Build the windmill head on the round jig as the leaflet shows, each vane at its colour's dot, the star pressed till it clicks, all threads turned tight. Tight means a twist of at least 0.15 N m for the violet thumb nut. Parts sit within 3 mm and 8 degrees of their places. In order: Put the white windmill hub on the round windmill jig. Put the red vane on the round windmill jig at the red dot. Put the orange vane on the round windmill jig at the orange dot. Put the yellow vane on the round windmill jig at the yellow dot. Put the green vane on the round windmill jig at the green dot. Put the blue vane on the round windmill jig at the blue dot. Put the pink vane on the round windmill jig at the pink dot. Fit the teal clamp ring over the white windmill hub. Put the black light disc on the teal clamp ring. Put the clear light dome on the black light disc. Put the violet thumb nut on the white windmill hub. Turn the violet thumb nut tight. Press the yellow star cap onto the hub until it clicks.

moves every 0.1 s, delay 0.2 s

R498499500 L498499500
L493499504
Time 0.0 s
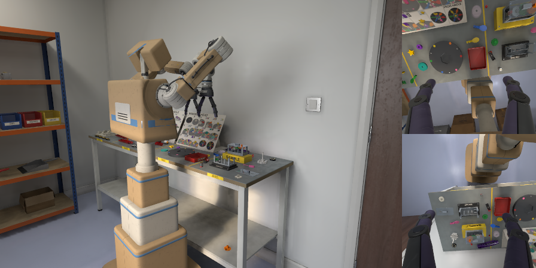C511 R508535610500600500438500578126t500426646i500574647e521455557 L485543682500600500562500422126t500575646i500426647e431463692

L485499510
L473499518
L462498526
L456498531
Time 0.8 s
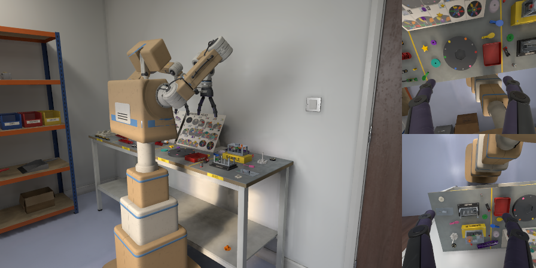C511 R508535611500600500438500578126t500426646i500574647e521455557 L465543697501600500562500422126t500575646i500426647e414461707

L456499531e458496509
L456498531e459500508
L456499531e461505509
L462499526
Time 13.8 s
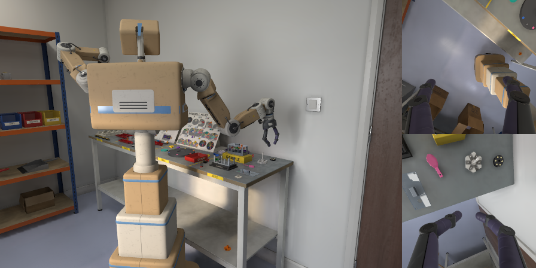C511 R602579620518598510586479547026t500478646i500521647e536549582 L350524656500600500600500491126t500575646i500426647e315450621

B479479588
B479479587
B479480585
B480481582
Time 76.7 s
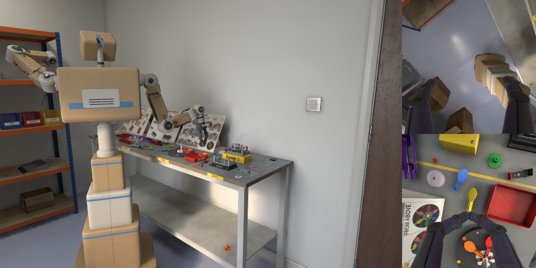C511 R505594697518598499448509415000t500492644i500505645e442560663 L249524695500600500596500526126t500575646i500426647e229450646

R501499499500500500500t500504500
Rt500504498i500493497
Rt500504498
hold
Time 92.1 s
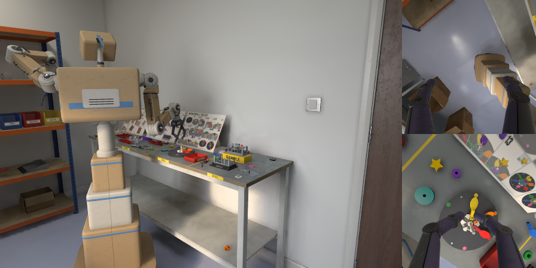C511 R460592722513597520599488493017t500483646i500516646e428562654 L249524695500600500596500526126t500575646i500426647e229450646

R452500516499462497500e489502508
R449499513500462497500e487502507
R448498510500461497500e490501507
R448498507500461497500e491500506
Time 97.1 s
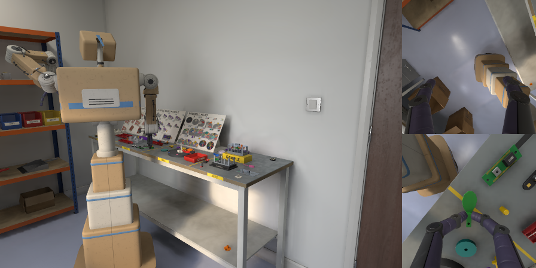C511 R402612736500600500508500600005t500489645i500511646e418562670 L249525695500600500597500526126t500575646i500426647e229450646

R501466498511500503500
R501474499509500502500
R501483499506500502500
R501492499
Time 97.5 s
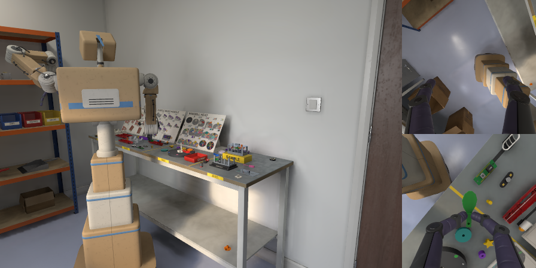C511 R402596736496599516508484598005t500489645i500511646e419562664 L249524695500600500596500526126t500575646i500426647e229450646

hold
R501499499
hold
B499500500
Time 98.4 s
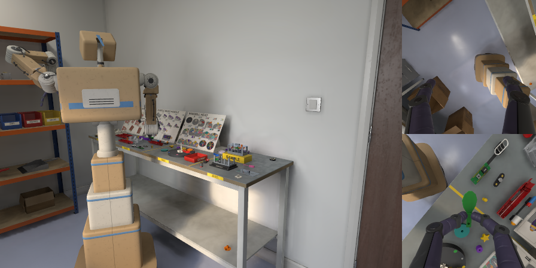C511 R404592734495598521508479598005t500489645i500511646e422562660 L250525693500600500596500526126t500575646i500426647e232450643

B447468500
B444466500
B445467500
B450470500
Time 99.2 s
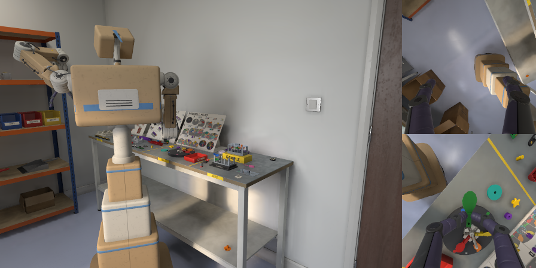C511 R438592701494597521508479597005t500489645i500511646e455562629 L285524660500600500596500526126t500575646i500426647e265450612

hold
hold
hold
hold
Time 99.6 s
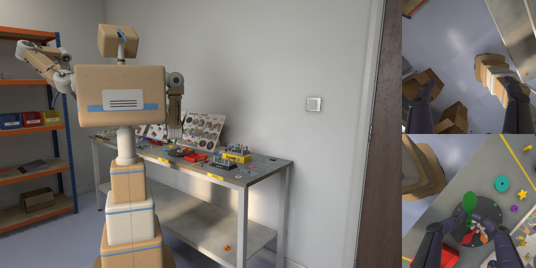C511 R444592697494597522509479597005t500489645i500511646e460562624 L290524656500600500597500526126t500575646i500426647e270450607

hold
hold
hold
hold
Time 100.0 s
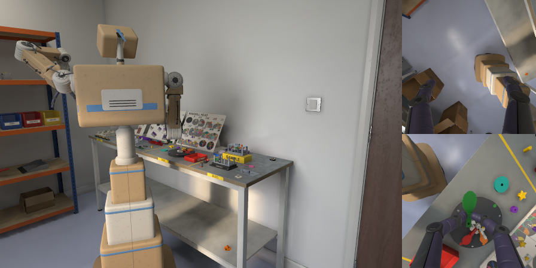C511 R443592697495598521508479597005t500489645i500511646e460562624 L289525656500600500596500526126t500575646i500426647e270450606

hold
hold
R505499503500505501500
R509499510500510502500
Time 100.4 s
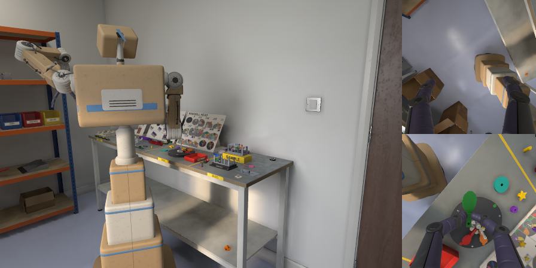C511 R443592697495598521508479597005t500489645i500511646e460562624 L289525656500600500596500526126t500575646i500426647e270450607

R516499520499519504500
R522499528497528505500
R525499533497533505500
R525500532497532504500
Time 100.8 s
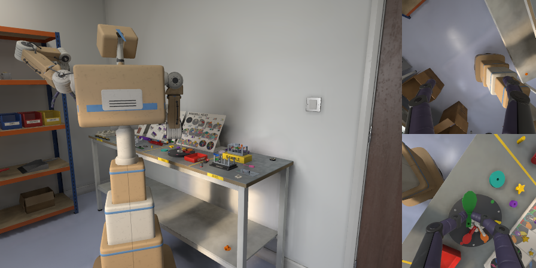C511 R445592700495598522518480596005t500489645i500511646e460562627 L289524656500600500596500526126t500575646i500426647e270450607

R520504525496526502500
R513509516494517500500
R507516508493509499500
R503521502492503499500
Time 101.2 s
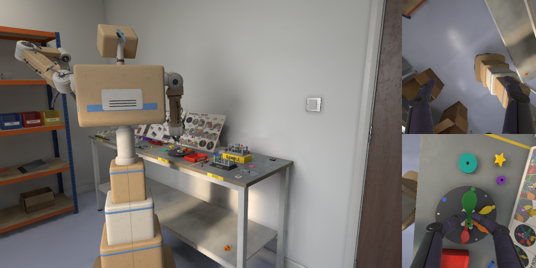C511 R456593714497598517562488578005t500489645i500511646e462560640 L289525656500600500597500526126t500575646i500426647e270450607

R501522500491500499500
R500520500491499499500
R500514500
R501509499
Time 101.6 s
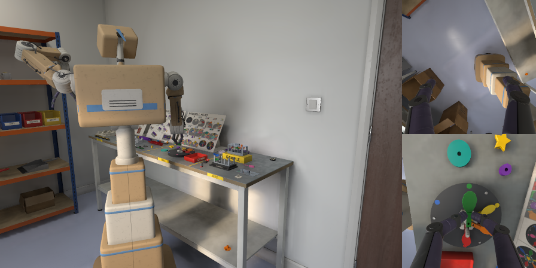C511 R458600716499600507568495573005t500489645i500511646e463558646 L289524656500600500597500526126t500575646i500426647e270450607

R501504499500500500500
hold
hold
hold
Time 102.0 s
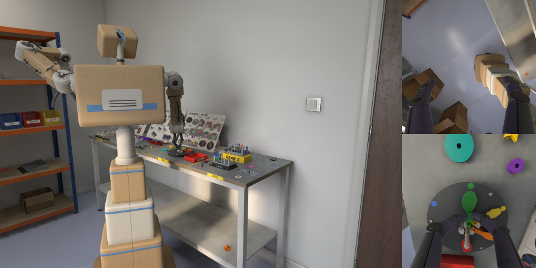C511 R458607716500600500567500574005t500489645i500511646e462558648 L289524656500600500597500526126t500575646i500426647e270450606

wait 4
R500500499
hold
R500501498
R500501498
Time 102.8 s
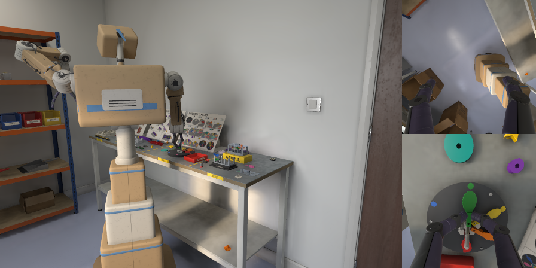C511 R457607716500600500568500574005t500489645i500511646e462558648 L289524656500600500597500526126t500575646i500426647e270450607

R500502499
R500503499
R500503499
R501504499
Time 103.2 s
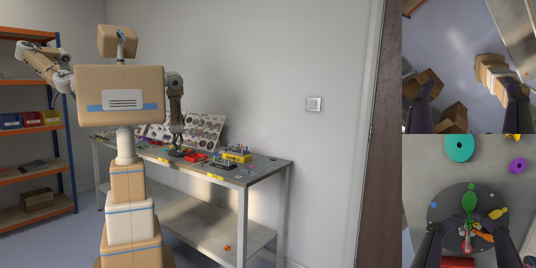C511 R457608716500600500568500574005t500489645i500511646e462558648 L289524656500600500597500526126t500575646i500426647e270450607

R501504499
R501503499
R501502499
R501502499
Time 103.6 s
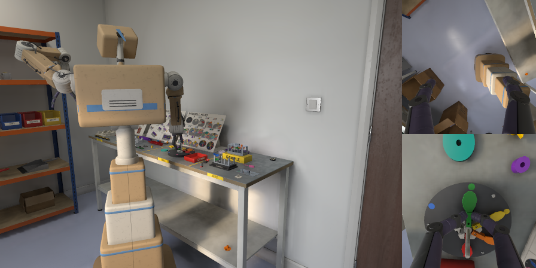C511 R457610715500600500568500574005t500489645i500511646e462558648 L289524656500600500596500526126t500575646i500426647e270450607

R500502499
R500501499
R501501499
hold
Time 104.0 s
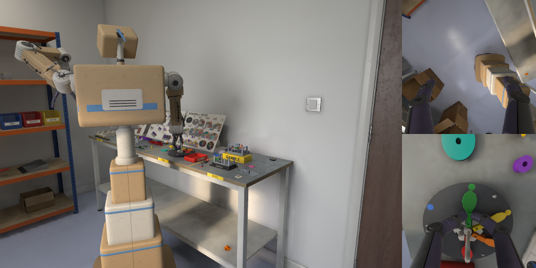C511 R457611715500600500568500574005t500489645i500511646e462558648 L289524656500600500596500526126t500575646i500426647e270450607

hold
Rt500505498i500493497
Rt500499500i500499500
Rt500498500i500502500
Rt500496500i500503500
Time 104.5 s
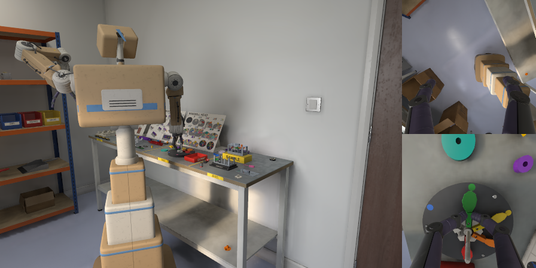C511 R457611715500600500568500574006t500489645i500511646e462558648 L289525656500600500596500526126t500575646i500426647e270450607

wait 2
Ri500502500
Rt500498501
R501498499i500503501
R501495499
R501487499502501500500t500498501i500501501
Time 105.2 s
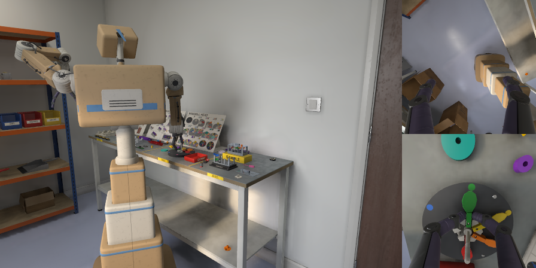C511 R457611715500600500568500574011t500486645i500514645e462558648 L289524656500600500597500526126t500575646i500426647e270450607

R500478499505501501500
R501469498509500501500t500499500
R504463497511500501500t500499500i500501500
R511464495511501500500t500498500i500502500
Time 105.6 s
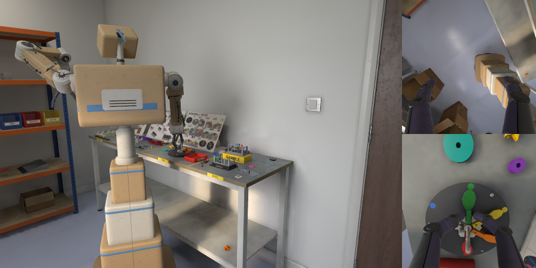C511 R457607715500600503568498573015t500484646i500516646e462558646 L289524656500600500597500526126t500575646i500426647e270450607

R520472493509503500500
R532482491506505499500
R543493489503506498500
R551499486500507498500
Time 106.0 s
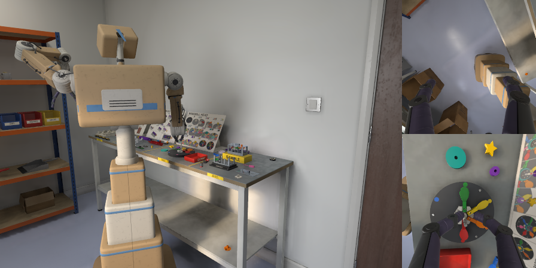C511 R461593714500598519569487571018t500483646i500517646e465560640 L289524656500600500596500526126t500575646i500426647e270450607

R553501485499508498500
R555500485499509497500
R555499486500509497500
R556499485499508497500
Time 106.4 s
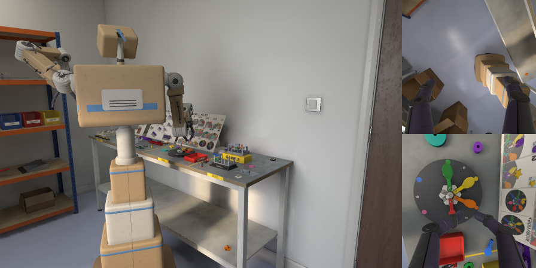C511 R477592710503598521575484565019t500482646i500518647e469561635 L289524656500600500596500526126t500575646i500426647e270450607

R554499485498508498500
R553499486497508499500
R554500486497508499500
R549505487495508500500
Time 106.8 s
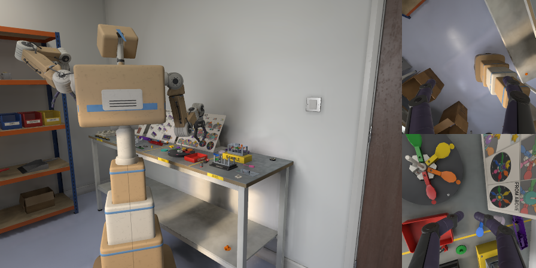C511 R503592702508598518582483554019t500482646i500518647e473561634 L289524656500600500596500526126t500575646i500426647e270450607

R540512490493506502500
R527519494492504505500
R517524496490502507500
R507523498492501506500
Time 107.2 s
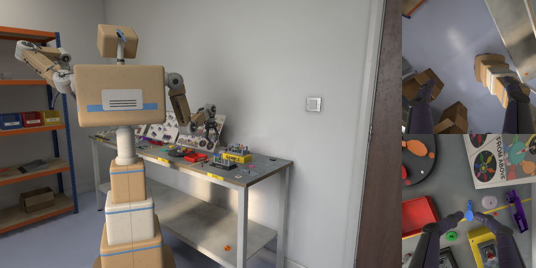C511 R522595697508599511588488547019t500482646i500518647e480558639 L290524656500600500596500526126t500575646i500426647e270450607

R502517499
R500509499499500500500
hold
hold
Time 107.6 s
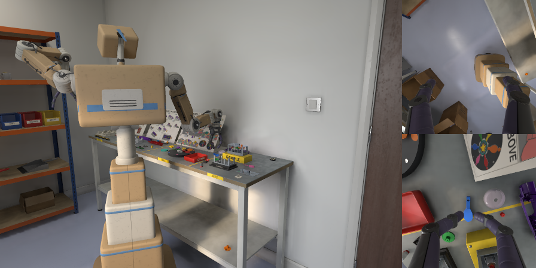C511 R526604696500600500589500545019t500482646i500518647e484556644 L290524656500600500597500526126t500575646i500426647e270450607

hold
hold
R499501499
R499503499
R499507499
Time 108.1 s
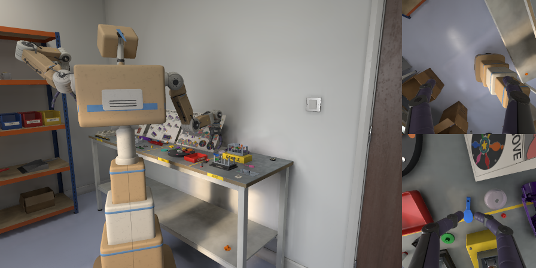C511 R526605696500600500589500545019t500482646i500518647e484556644 L290524656500600500596500526126t500575646i500426647e270450607

R499511499
R499514499
R499515499
R499513499
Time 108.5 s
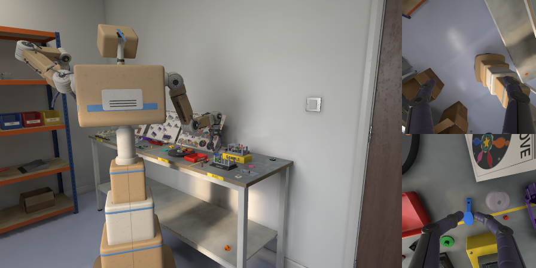C511 R526608696500600500589500545019t500482646i500518647e483556644 L290524656500600500597500526126t500575646i500426647e270450607

R499511499
R500506499
R500503498
hold
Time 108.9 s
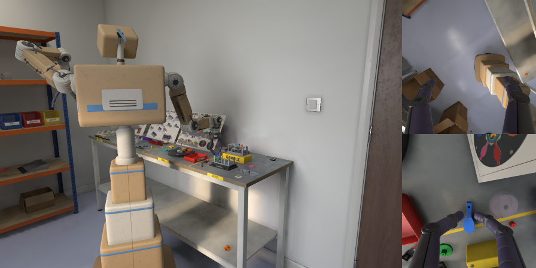C511 R526614696500600500589500545019t500482646i500518647e482556644 L290524656500600500597500526126t500575646i500426647e270450607

R500499499
hold
Rt500505500i500495500
hold
hold
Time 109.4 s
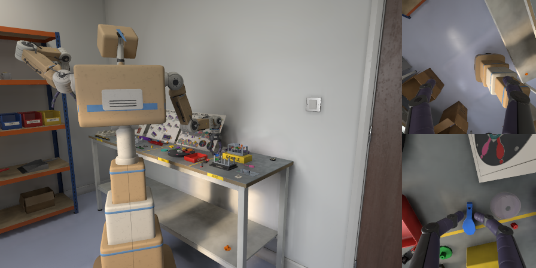C511 R526615696500600500589500545019t500482646i500517646e482556644 L290524656500600500596500526126t500575646i500426647e270450607

Rt500505500i500495500
Ri500495500
Rt500505500i500495500
Rt500503498i500494497
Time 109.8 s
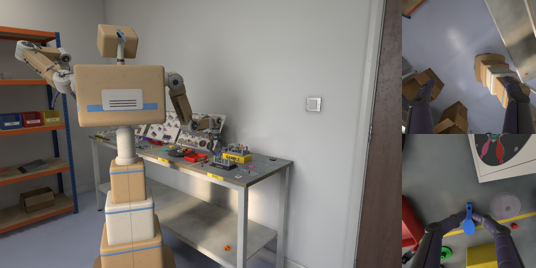C511 R526615696500600500589500545009t500487646i500513647e482556644 L290524656500600500596500526126t500575646i500426647e270450607

Rt500507496i500489494
Rt500510495i500484492
hold
hold
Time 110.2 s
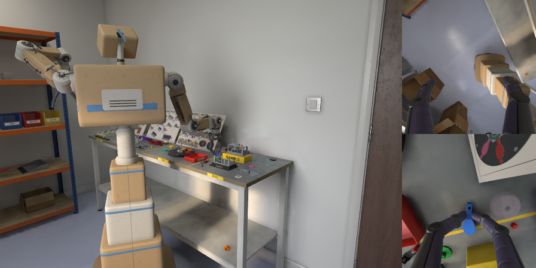C511 R526615696500600500589500545006t500489646i500511646e482556644 L290524656500600500596500526126t500575646i500426647e270450607

hold
R500496499
R500492499
R500483499
R498475499501501499500
